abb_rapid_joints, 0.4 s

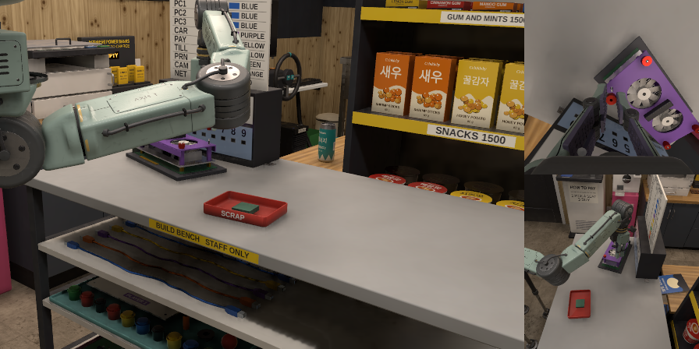R joints 26 99 -70 82 97 -110 -162, 761 145 126, 0 1 -100, -65 76 1, 13. Torso joints 619. Base. Camera -123 -876 400, 69 66 -29, 70 -72 4
MoveAbsJ [26.0,98.5,-70.3,82.4,96.6,-110.4,-161.5], vmax, fine, tool0;
g_MoveTo 13.5;
Set_torso [618.7];
Set_base [0.0,0.0,0.0];

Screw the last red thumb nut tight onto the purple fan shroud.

MoveAbsJ [27.0,99.5,-73.5,83.7,98.1,-107.1,-165.7], vmax, fine, tool0;
g_MoveTo 7.9;
Set_base [0.0,0.1,0.0];
